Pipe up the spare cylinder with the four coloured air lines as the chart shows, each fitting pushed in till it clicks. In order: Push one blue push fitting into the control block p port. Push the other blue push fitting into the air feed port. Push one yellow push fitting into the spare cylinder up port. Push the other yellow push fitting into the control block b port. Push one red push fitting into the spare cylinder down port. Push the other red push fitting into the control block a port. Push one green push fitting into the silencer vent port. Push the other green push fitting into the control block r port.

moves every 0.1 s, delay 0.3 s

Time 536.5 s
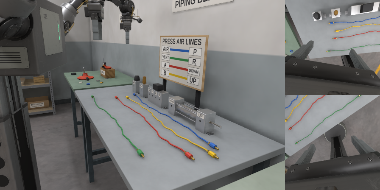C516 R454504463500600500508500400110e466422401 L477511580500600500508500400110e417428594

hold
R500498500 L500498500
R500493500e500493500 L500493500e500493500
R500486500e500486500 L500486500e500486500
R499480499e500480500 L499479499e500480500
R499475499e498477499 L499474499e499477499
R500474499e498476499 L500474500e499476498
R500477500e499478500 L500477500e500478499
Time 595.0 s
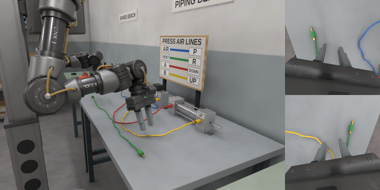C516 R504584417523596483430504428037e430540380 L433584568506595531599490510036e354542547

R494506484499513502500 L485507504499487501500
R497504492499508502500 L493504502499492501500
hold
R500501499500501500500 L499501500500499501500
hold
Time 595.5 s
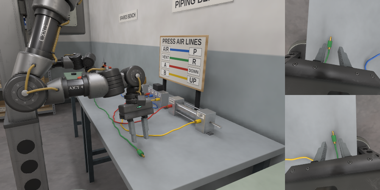C516 R498587402513597478412501452037e421538380 L418587572497595530591491539036e344539545

L500500500
R500501500 L500501500
R500507500 L501507500499500501500
R500514500 L500514501498500502500
R499521499 L500520500497500503500
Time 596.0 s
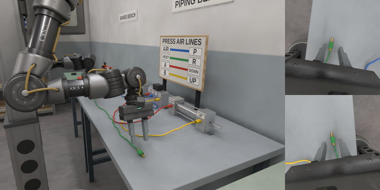C516 R498588401512597477411500454037e421538380 L418588572495595529590492542036e344540544

R499524499 L500523500497501503500
R499520500 L501519500497501503500
R501512500499499500500 L500513500498500502500
R500505501 L500506500499500501500
R500502500
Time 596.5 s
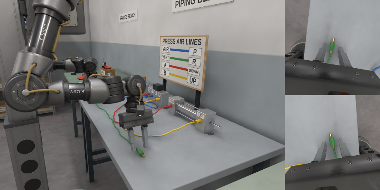C516 R497596401512597477411500454037e422538378 L418595573491596526591497542036e347541543

hold
hold
hold
R500500500500500500464 L500500500500500500465
hold
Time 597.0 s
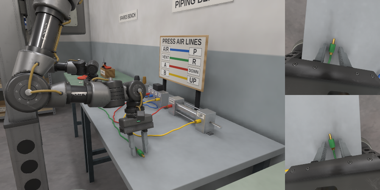C516 R497599401512596476411500454037e424537375 L418599573489596524591500542036e348542542

hold
hold
hold
hold
R501496501501500499500 L500497500
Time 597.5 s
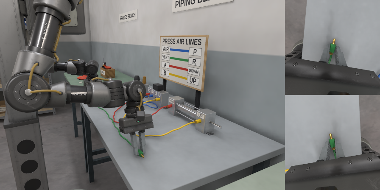C516 R497599401512596476411500454016e424537375 L418599573489596524591500542016e348542542

R502489502501499498500 L501493500500501500500
R508480508500495498500 L504487501500505500500
R517473517499489498500 L509481504500511501500
R524473529500485498500 L516478506500515501500
R526477541500484499500 L523479508500517500500
R523483549500484499500 L528483509500517500500
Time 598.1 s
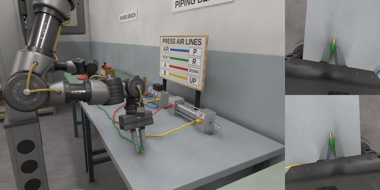C516 R499595402515596477413502451016e424537376 L418596573490596524592500539016e348542541

R520488553500483499500 L530487509500517500500
R516491556501483499500e530511526 L531488508500518500500
R512494557501483499500e527510529 L532490506500517500500
R508495557501483499500 L532492505500517500500
R506496557501483499500 L533493505500517500500
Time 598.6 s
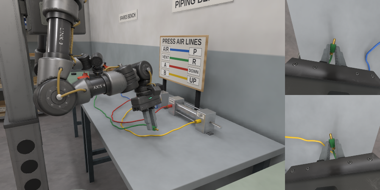C516 R511584423523596482430504429016e440542382 L430586577497596526599500511016e358545540

R505496558501484500500 L533494504500517500500
R503497558501484500500 L534495503500517499500
R501498558501483500500 L534496502499517499500
R499498558500483500500 L534496500499517500500
R498498557500483500500 L533497499500517500500
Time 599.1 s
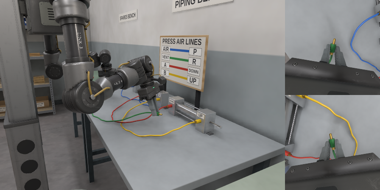C516 R516581453529595491455505411016e455546397 L447582579505596526598501480016e373547541

R497499558500483501500 L534498498500518500500
R496500558500483501500 L534499497500517500500
R495500558500483501500 L534499496500517499500
R494500557500483501500 L533499496500517499500
R492501557499484501500 L533500494500517500500
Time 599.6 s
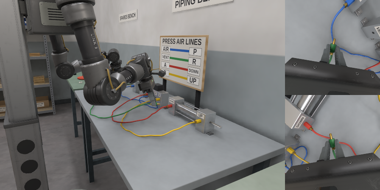C516 R516581483531595499483504401016e466546416 L465581579512597523587500451016e388547541

R492502557499484501500 L532503493500517500500
R492504557499483501500 L532507492500517500500
R493508552499483501500 L527511494500517499500
R496512542499483501500 L519514497500517499500
R499514529499485501500 L512515499499516500500
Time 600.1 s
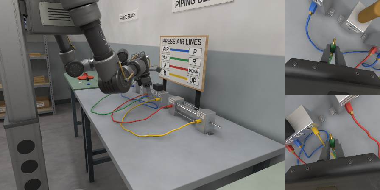C516 R513581512528596506513502401016e474541438 L482581577519597518568500427016e401544542

R501514515499488502500 L506511500499512500500
R502510504500492502500e507495505 L503506501500508500500
Re505497501 L501502500
R501500499
hold
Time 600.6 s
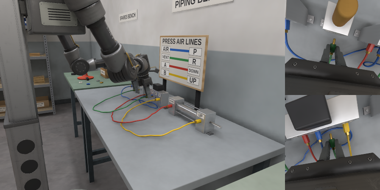C516 R511587532524596510539500408016e480533452 L491588575523597511545500411016e408542544

hold
hold
R504500498 L501500504
R507501497 L502500507
R508501498 L503499508
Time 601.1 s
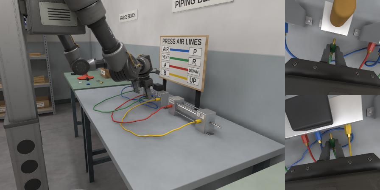C516 R512588532523597511542501409016e481532452 L492588575523597511542500409016e408542545

R507500501 L504500505
R508499503 L506500504
R509499504500500499500 L509500504
R511500505 L511499505
R513500506 L513500506
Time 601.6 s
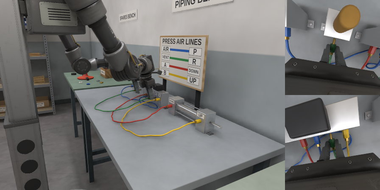C516 R515589531523597511542501409016e482532452 L493589578523597511542500409016e409541546

R516500507 L516500508
R516500508 L516500508
R515500508 L515500507
R511500506
R507500504 L507500503
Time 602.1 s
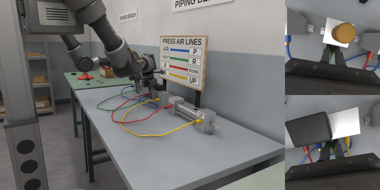C516 R518588533523597511543500410016e485529456 L496588579522597510542500409016e414539549

R503500501 L502500501
R500500500501500499500 L500500500
R498500499 L498500499
hold
hold
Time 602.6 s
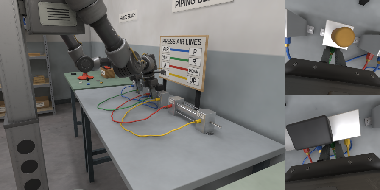C516 R519588533523597511542500409016e485529456 L497589580523597510542500409016e414539549

hold
hold
R499500499500500500520 L499500498500500500521
hold
hold
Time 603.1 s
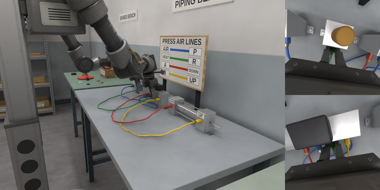C516 R519589533523597511542500409016e485529455 L497589580523597511542500409016e413539549

hold
L500499500
hold
R498496500502500499500 L499496500501500498500
R496488498505500496500 L496488498503500494500
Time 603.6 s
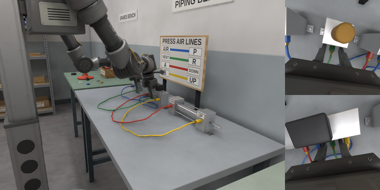C516 R518589533523597511542500409036e485529455 L496589579523597511542500409037e412539549

R490476494510500493500 L489476495505500489500
R481463490513500491500 L480463491507500485500
R474459486515500490500 L473459489508500483500
R470463484516500489500 L469464488509500483500e441510501
R473474485514500491500 L472474490508500485500
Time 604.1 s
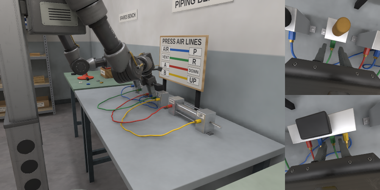C516 R516582532530593520543506410036e484533449 L494582578533593515542500409037e407542546

R481485491511500493500 L481484493506500488500
R490493496507500496500 L490493497503500492500
R497498498 L496499499
hold
hold
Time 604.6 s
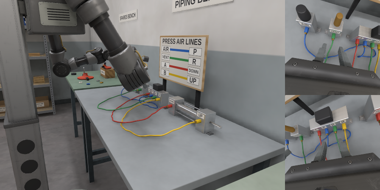C516 R503567525544580540544520413036e492534429 L481567573555579527543501410037e379545551

hold
hold
L500500501
hold
hold
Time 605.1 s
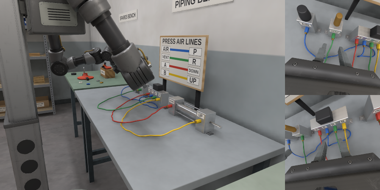C516 R503567525544579542545521413036e495533428 L480567573557578527542500409037e375544556

R500500499
hold
hold
hold
hold
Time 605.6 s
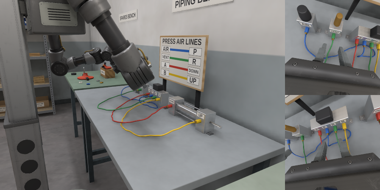C516 R503567525544579541545521413036e495533428 L481567573557578527542500409037e375544556

hold
hold
hold
hold
hold
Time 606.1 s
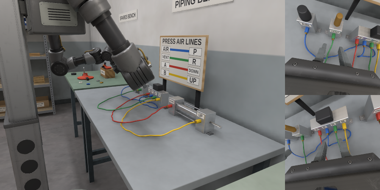C516 R503567525544579541545521413036e495533428 L481567573557578527542500409037e375544556

done
